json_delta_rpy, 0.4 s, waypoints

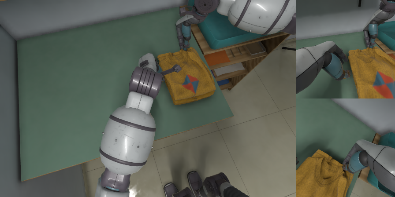R 697 -111 64, -47 8 -88, 88 1 -47, 0, tips 19 48 154, 25 64 155, 5 59 154. L 598 56 75, 1 -43 -90, -100 -9 3, 37, tips 21 -29 153, 30 -87 154, 6 -87 155. Base. Camera 259 241 721, 35 -15 -93, -34 -94 2

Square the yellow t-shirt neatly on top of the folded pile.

{"right": {"position": {"x": 0.6, "y": 7.6, "z": -0.9}, "thumb": {"thumb_x": 5.3, "thumb_y": 28.5, "thumb_z": -11.4}, "index": {"index_x": 3.4, "index_y": -20.0, "index_z": -8.4}, "middle": {"middle_x": 1.1, "middle_y": -7.2, "middle_z": -3.8}}, "left": {"position": {"x": -0.1, "y": -0.1, "z": 0.2}, "rotation": {"roll": 0.0, "pitch": 0.0, "yaw": -0.1}, "grip": 0.32, "thumb": {"thumb_x": 0.2, "thumb_y": 0.3, "thumb_z": 0.0}, "index": {"index_x": 0.0, "index_y": -0.2, "index_z": 0.0}, "middle": {"middle_x": 0.0, "middle_y": 0.0, "middle_z": 0.2}}, "base": {"forward": 0.1, "left": -0.1, "turn_left": 0.0}}
